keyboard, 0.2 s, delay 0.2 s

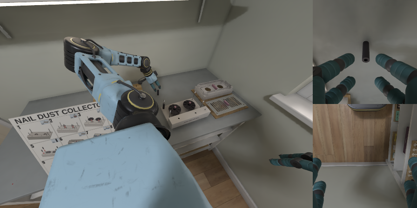R 349 303 9, 0 100 0, -30 0 95, 112, tips 19 -66 131, 19 66 131, -19 66 131, -19 -66 131. L -2 492 595, 35 92 15, -40 1 92, 27, tips 18 22 131, 19 -21 131, -19 -21 131, -19 22 131. Base. Head 72 49. Camera 578, 0 75 66, 100 0 0

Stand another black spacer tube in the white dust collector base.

L> d1 f6 k1 j2 x4 thumb 0 2 2 index 0 -5 2 middle 0 -4 2 ring 0 3 2
